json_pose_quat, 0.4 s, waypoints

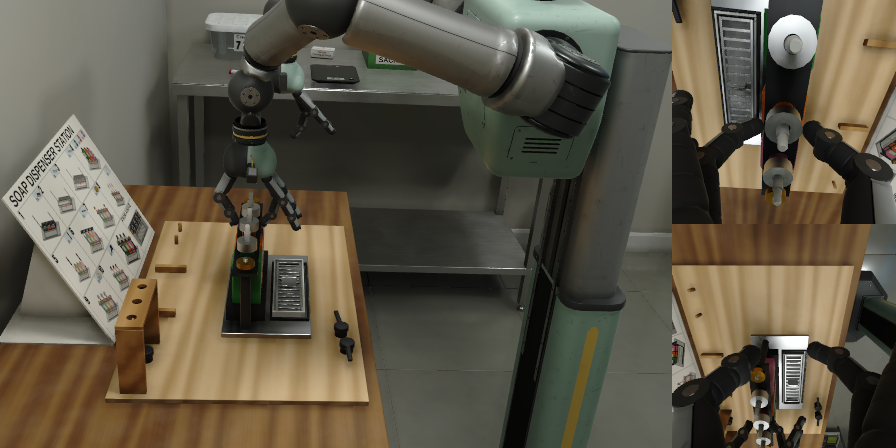R 461 -241 252, 0 0 -100, -100 -8 0, 42, tips 0 -31 145, 23 101 131, 0 29 146, -23 103 129. L 510 2 170, 0 0 -100, 100 2 0, 35, tips 0 26 145, 23 -84 143, 0 -26 146, -23 -87 141. Base. Camera 453 1257 764, -7 -90 -43, -100 5 6
{"right": {"position": [0.461, -0.241, 0.252], "rotation": [0.001, -0.736, 0.677, -0.001], "gripper": 0.042, "thumb": [0.000, -0.031, 0.145], "index": [0.023, 0.101, 0.131], "middle": [0.000, 0.029, 0.146], "ring": [-0.023, 0.103, 0.129]}, "left": {"position": [0.510, 0.002, 0.170], "rotation": [0.001, 0.701, 0.713, 0.001], "gripper": 0.035, "thumb": [0.000, 0.026, 0.145], "index": [0.023, -0.084, 0.143], "middle": [0.000, -0.026, 0.146], "ring": [-0.023, -0.087, 0.141]}, "base": [0.000, 0.000, 0.000]}

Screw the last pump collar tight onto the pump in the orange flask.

{"right": {"rotation": [0.001, -0.736, 0.677, -0.002], "thumb": [0.000, -0.031, 0.144], "index": [0.023, 0.103, 0.129], "ring": [-0.023, 0.102, 0.129]}, "left": {"position": [0.509, 0.001, 0.167], "rotation": [0.000, 0.392, 0.920, 0.002], "gripper": 0.034, "thumb": [0.000, 0.029, 0.145], "index": [0.023, -0.103, 0.129], "middle": [0.000, -0.028, 0.146], "ring": [-0.023, -0.102, 0.129]}}
